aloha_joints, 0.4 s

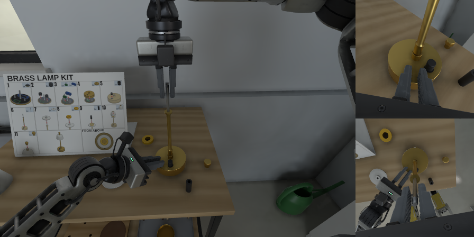R joints 130 33 -113 92 -57 91 71, 442 -153 1081, 0 0 -100, -33 -94 0, 14. L joints 39 20 -59 101 -120 46 -18, 429 -107 847, 22 -83 -51, -97 -26 -1, 12. Torso joints 360. Base. Head -24 36. Camera 119 -36 1249, 74 -33 -59, -41 -91 0
[0.684, 0.354, -1.033, 1.771, -2.095, 0.801, -0.311, 0.11, 2.271, 0.581, -1.968, 1.603, -1.000, 1.584, 1.246, 0.13, 0.360, 0.000, 0.000, 0.000, -0.426, 0.630]

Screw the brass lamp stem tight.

[0.683, 0.350, -1.043, 1.755, -2.101, 0.811, -0.312, 0.11, 2.178, 0.610, -1.839, 1.605, -1.078, 1.651, 0.421, 0.13, 0.360, 0.000, 0.000, 0.000, -0.426, 0.631]
